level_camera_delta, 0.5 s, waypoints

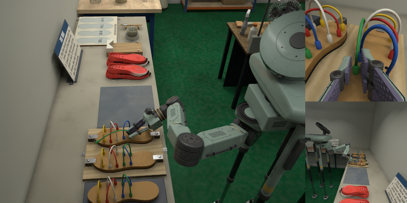R -72 962 856, -82 42 -38, -42 -2 91, 15. Base. Camera 1027, 2 66 75, 100 -3 0

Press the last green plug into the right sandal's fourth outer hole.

R512488506503500493505 B500500500
